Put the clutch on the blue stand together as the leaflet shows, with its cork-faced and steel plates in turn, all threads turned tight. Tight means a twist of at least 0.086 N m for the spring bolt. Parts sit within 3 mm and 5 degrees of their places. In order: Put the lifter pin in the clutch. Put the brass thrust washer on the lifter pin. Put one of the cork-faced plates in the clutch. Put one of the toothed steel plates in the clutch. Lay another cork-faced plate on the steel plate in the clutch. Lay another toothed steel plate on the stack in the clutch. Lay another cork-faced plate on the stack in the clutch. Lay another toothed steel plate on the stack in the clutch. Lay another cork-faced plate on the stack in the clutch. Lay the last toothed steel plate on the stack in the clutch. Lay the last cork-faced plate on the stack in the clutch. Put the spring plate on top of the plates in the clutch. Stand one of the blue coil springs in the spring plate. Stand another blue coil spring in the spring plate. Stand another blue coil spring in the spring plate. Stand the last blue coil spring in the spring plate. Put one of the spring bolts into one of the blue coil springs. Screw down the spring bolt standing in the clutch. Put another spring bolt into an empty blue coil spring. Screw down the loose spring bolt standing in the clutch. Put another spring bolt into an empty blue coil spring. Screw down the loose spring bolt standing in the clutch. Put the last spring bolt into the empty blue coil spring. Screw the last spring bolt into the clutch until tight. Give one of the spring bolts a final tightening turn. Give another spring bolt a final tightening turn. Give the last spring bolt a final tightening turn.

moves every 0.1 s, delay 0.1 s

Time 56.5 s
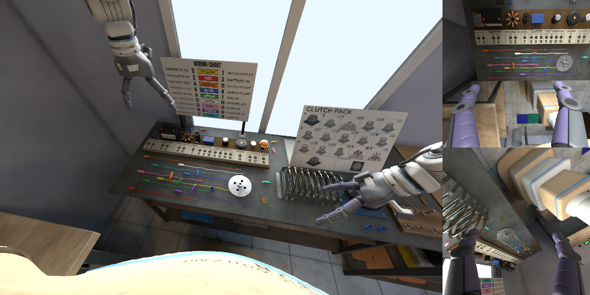C549 R576604289455589501445473421126t500426646i500574647e641533248 L448564349500600500599500486126t500575646i500426647e424491298 E508549

R506502499506478483500e484472530
R511500500505480483500e484471525
R515498501504483485500e484473519
R517497502503486485500e485474516
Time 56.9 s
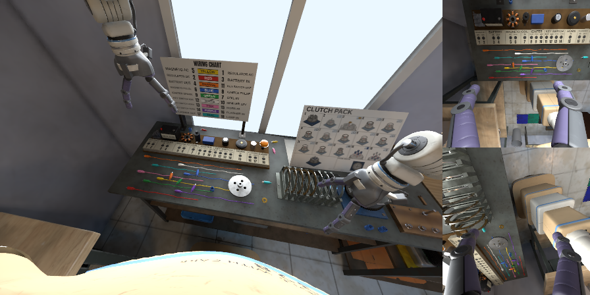C549 R580605289478597497469490405126t500426646i500574647e635521258 L448563349500600500599500486126t500575646i500426647e425490298 E508549

R517496502503489487500e486477512
R515495502503491489500e487481509
R513495502502493491500e489484507
R509496501501496494500e492490505
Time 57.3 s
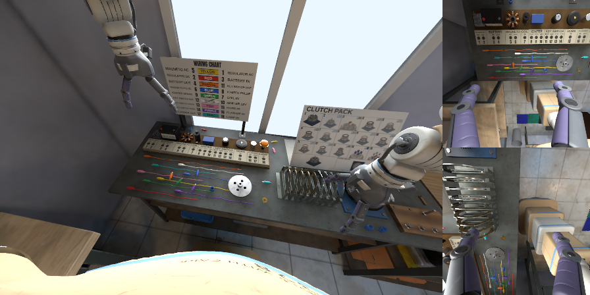C549 R587604290494600499483498402126t500426646i500574647e631514261 L448563349500600500599500486126t500575646i500426647e425490298 E508549

R505496500500498496500
hold
hold
hold
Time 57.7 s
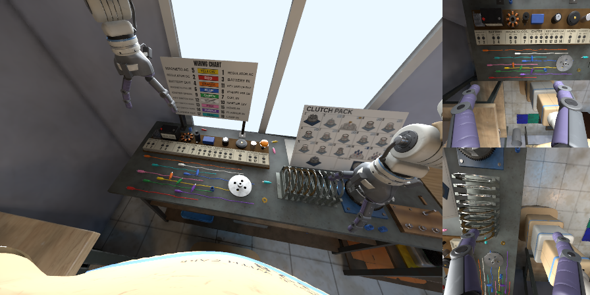C549 R590603291500600500487500401126t500426646i500574647e629511262 L448563349500600500599500486126t500575646i500426647e425490298 E508549

hold
hold
R498498498
hold
R499498498
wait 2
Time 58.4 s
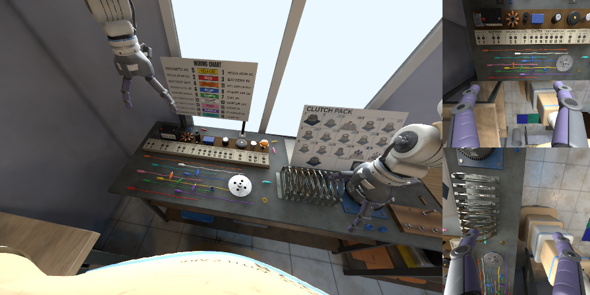C549 R590603291500600500487500401126t500426646i500574647e629511262 L448563349500600500599500486126t500575646i500426647e425490298 E508549

R499499499501500500500t500507500i500493500 L498508493t500493500i500507500
Rt500512500i500488500 L497520487t500488500i500512500e483504500
Rt500511500i500489500 L496533480t500489500i500512500e475509501
Rt500509499i500490499 L496542475t500491500i500511500e471516504
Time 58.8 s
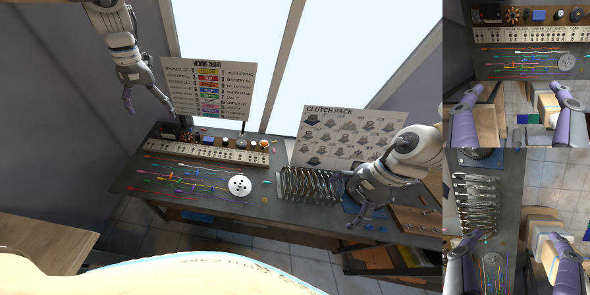C549 R590603291500600500487500401110t500436646i500563647e629511262 L448572344499600500599501486110t500564646i500437647e417492298 E508549

Rt500507500i500489500 L496546473t500493500i500511500e471524507
Rt500506500i500489500 L496547472i500511500
Rt500506500i500488500 L496543474t500495500i500511500
Rt500506500i500489500 L497538477t500494500i500511500
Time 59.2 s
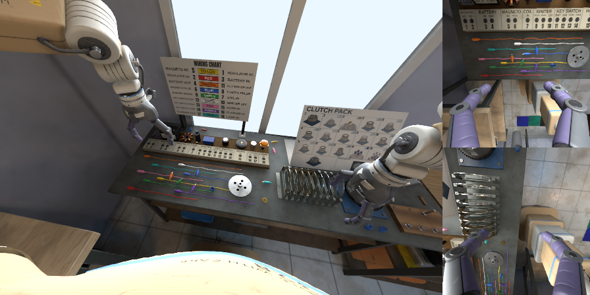C549 R590603291500600500487500401089t500445646i500550647e629511262 L446592333499600500599501486090t500556646i500450647e407502301 E508549

Rt500507500i500489500 L497529482t500492500i500511500
Rt500508500i500488500 L498519487t500492500i500511500
Rt500508500i500488500 L499510492t500492500i500512500
Rt500508500i500488500 L499502497t500492500i500512500
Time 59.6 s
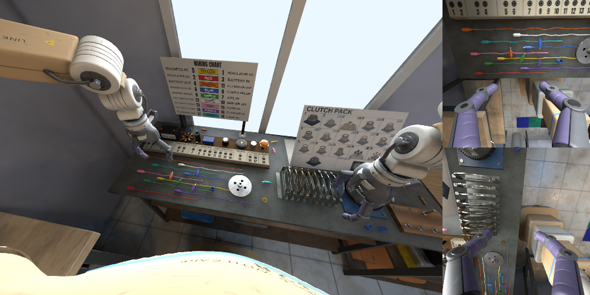C549 R590603291500600500487500401066t500454646i500537647e629511262 L446602328500600500599500486067t500547646i500462647e404508302 E508549

Rt500508500i500488500 Lt500492500i500512500
Rt500508500i500488500 Lt500492500i500512500
Rt500512500i500487500 Lt500489500i500506500
Rt500512500i500494500 Lt500488500i500505500
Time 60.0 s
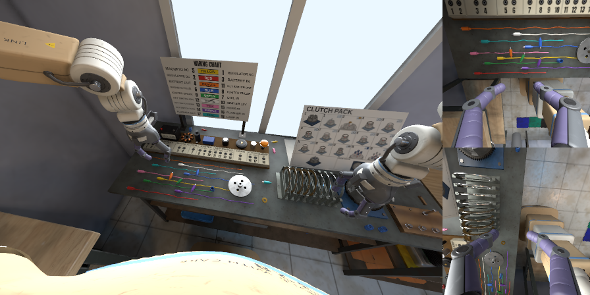C549 R590603291500600500487500401042t500464646i500523647e629511262 L446602328500600500599500486044t500536646i500476647e404508302 E508549

Rt500512500i500494500 L499498498t500487500
Rt500513500 Lt500497499i500507498
Rt500503499i500493498 Lt500488496i500520493
Rt500512496i500479492 Lt500497500i500499500
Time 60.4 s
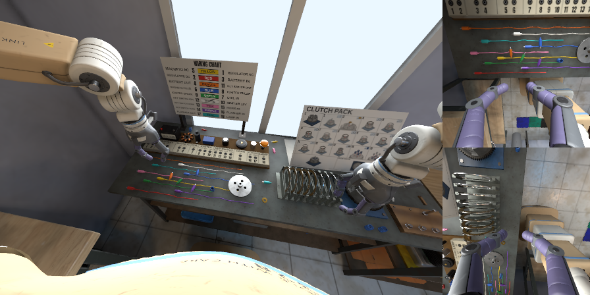C549 R590603291500600500487500401021t500479646i500517647e629511262 L445601328500600500599500486025t500525645i500484645e404507302 E508549

Rt500504499i500494498 Li500494502
Rt500513496i500487494
Rt500498502i500512504 B500498500
Rt500497502i500511504 B500491500
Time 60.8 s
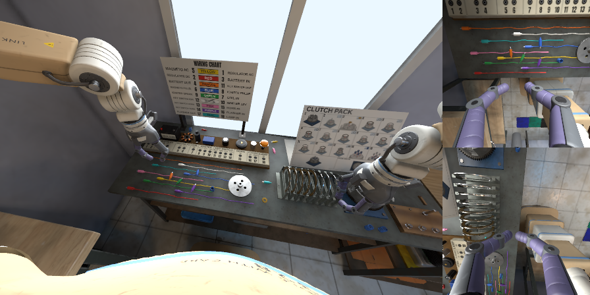C549 R590603291500600500487500401000t500488643i500504642e629511262 L445601328500600500599500486027t500523646i500479647e404507302 E508549

B499481499
B499472499
B498463499
B498455498
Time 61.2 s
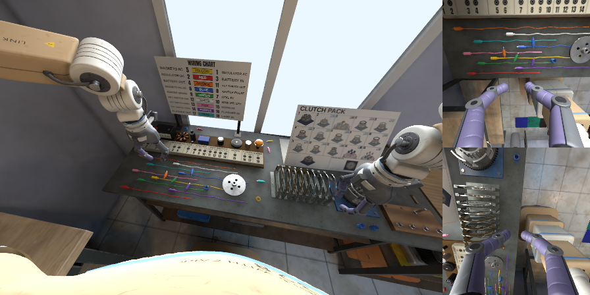C549 R590603291500600500487500401017t500483646i500516647e630511261 L446602327500600500599500486028t500523646i500478647e405507302 E508549

B498448498
B498441498
B497436498
R502499498 B497434497
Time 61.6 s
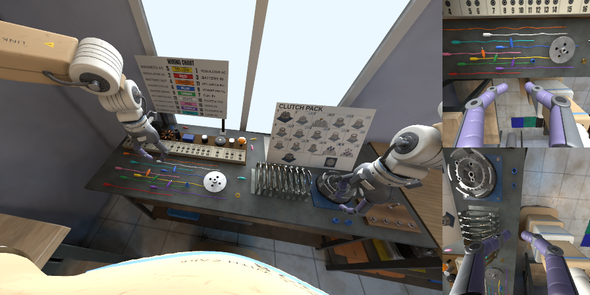C549 R590603291500600500487500401017t500483646i500516647e630511262 L446602328500600500599500486028t500523646i500478647e404507302 E508549

B497432497
B497432497
B497435497
B497439498
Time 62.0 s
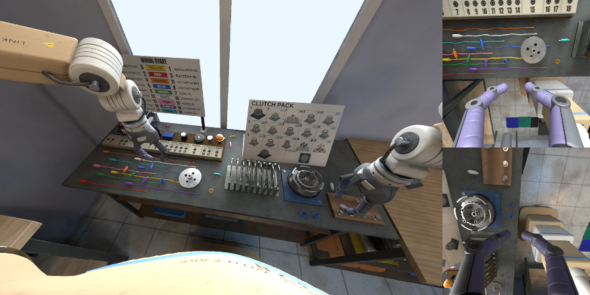C549 R589603291500600500487500401017t500483646i500517647e628511262 L445601328500600500599500486028t500523646i500478647e403507302 E508549

B497441498
B498448498
B498456498
B499466499
